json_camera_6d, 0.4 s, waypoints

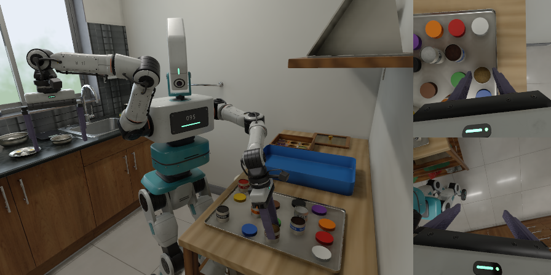R -478 15 803, 3 95 32, -79 22 -57, 128. L 225 310 829, 29 94 19, -42 30 -86, 62. Base. Camera 614, -3 -95 -32
{"right": {"position": [-0.478, 0.015, 0.803], "rotation": [0.612, 0.234, -0.755, -0.790, 0.221, -0.572], "gripper": 0.128}, "left": {"position": [0.225, 0.310, 0.829], "rotation": [0.862, -0.166, -0.480, -0.418, 0.303, -0.856], "gripper": 0.062}, "base": [0.000, 0.000, 0.000]}

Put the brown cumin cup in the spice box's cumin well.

{"right": {"position": [-0.478, 0.014, 0.804], "rotation": [0.612, 0.234, -0.755, -0.790, 0.221, -0.572], "gripper": 0.128}, "left": {"position": [0.226, 0.315, 0.831], "rotation": [0.861, -0.169, -0.480, -0.418, 0.301, -0.857], "gripper": 0.045}, "base": [0.000, 0.000, 0.000]}
